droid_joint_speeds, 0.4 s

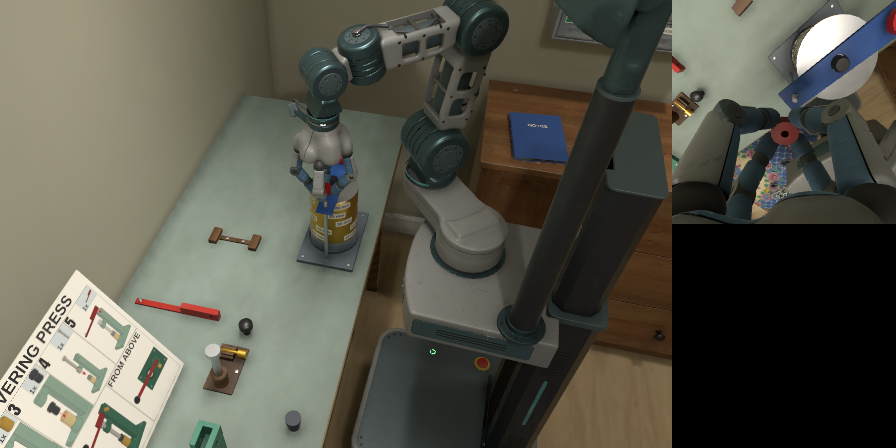R joints 48 -86 -16 122 -1 74 -150, 367 28 1057, 1 1 -100, -99 -13 -1, 22, tips 0 -19 157, 20 0 157, 0 22 157, -21 0 157. Torso joints 585. Base. Camera 109 864 1878, 18 -66 -73, -96 -27 0

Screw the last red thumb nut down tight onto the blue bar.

[0.08, 0.06, -0.01, 0.04, 0.01, -0.03, -0.25, 0.95, 0.000, 0.000, 0.000, 0.000, 0.000, 0.000, 0.000, 0.000, 0.000, 0.000, 0.000, 0.000, 0.000, 0.000, 0.000, 0.000]
